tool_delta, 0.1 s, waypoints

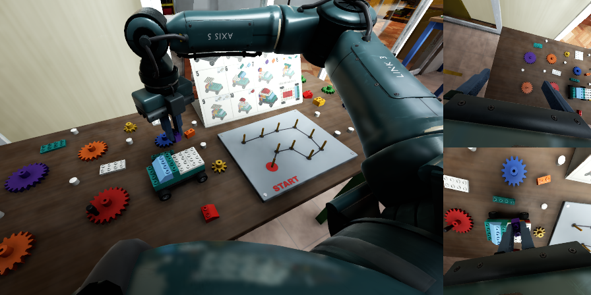R -115 285 326, -1 100 1, 70 0 71, 14. L -509 58 50, -25 83 50, 90 1 44, 110. Base. Head -26 46. Camera 398, 0 72 70, 100 0 0

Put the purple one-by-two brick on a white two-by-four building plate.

R478512501500499519492 L500500500500498500500 B500500500 E501500
